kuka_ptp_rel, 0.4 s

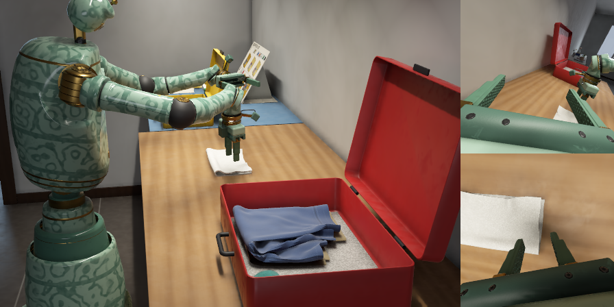R joints 85 23 -81 77 109 -101 -111, 576 -106 76, 3 10 -99, 26 -96 -9, 47. L joints 64 33 -32 60 144 -69 125, 696 203 252, 44 -89 -6, -90 -45 1, 110. Torso joints 271. Base. Camera 165 -2096 731, 19 93 -30, 98 -20 -2

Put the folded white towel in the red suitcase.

R: PTP_REL {A1 -2.45, A2 -3.05, A3 -0.44, A4 -5.88, A5 -0.14, A6 3.43, A7 8.42}
R: GRIP(44.7)
